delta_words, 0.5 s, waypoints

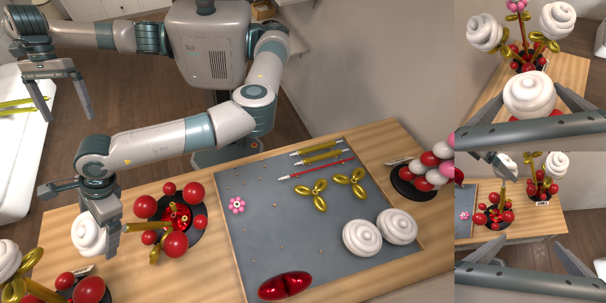R -532 486 447, 1 87 -50, -100 0 -2, 128. L -371 561 106, -38 84 -39, -71 1 70, 128. Base. Camera 882, -5 85 52, 100 6 0

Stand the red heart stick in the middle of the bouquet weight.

R right 0 L right 58 up 65 away 53 tipaway 4 cw 3 tipright 6 B500500500
